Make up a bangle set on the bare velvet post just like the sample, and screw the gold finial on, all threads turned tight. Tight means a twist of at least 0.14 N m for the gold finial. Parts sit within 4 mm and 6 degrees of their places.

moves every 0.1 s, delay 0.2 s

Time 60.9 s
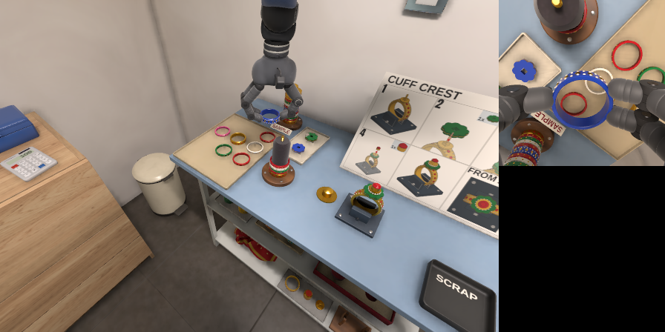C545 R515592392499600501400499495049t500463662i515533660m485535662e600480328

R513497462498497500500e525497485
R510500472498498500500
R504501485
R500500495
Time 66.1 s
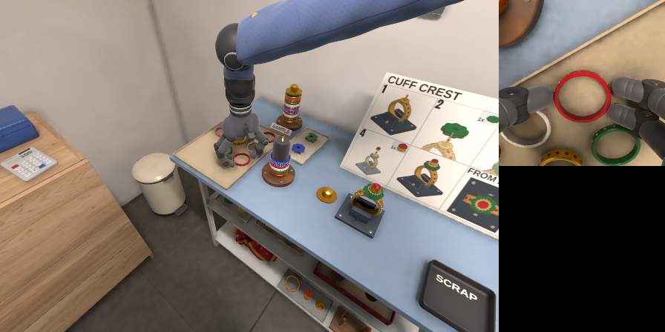C545 R493630388500600500406500467056t500460665i515539667m485539667e583499344

Ri500495495
Rt500505499i500499501m500499501
Rt500501504i500500502m500499502
R499498498t500502502i500498499m500497499
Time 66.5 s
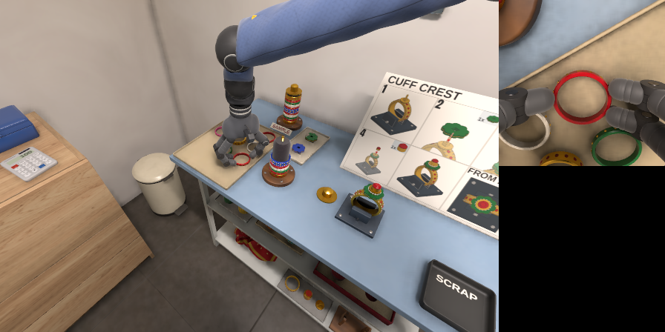C545 R493631388500600500406500467049t500463660i515534660m485535661e583499344

R499498499i500497497
R499497499
R499494499t500504497i500497498m500496498
R499483499t500505497
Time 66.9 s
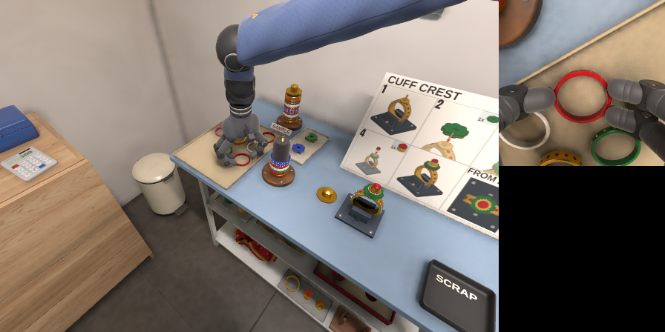C545 R493630388499600500406499467049t500462663i515533660m485535661e583499344

R500470499
R506458496t500505497i500497499m500496499e509475486
R512452492i500496499e515470481
R516448490t500506497m500495499e518469479
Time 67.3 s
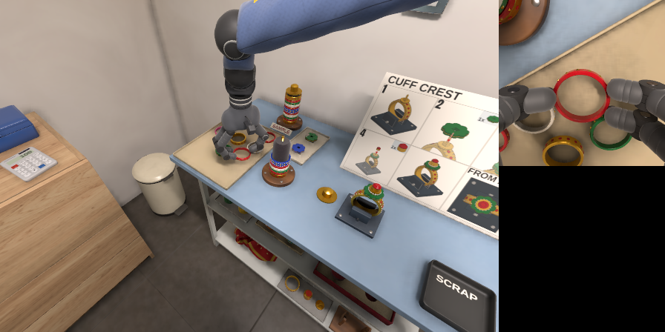C545 R493621388499600500406499467047t500464661i515532659m485534660e584495342

R518449489i500495498e519471478
R522451488t500507497m500494498e522473476
R526457485i500494498e526476475
R535472480t500508497m500493498e534484476
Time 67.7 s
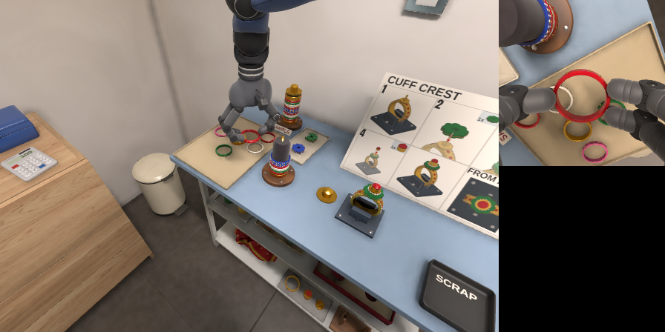C545 R501600384499600500406499467047t500464660i515532660m485534661e591481333

R541487477e540493478
R537497480499501500500t500509497i500493498e536499482
R527500485
R514501491t500510496i500492497m500492497
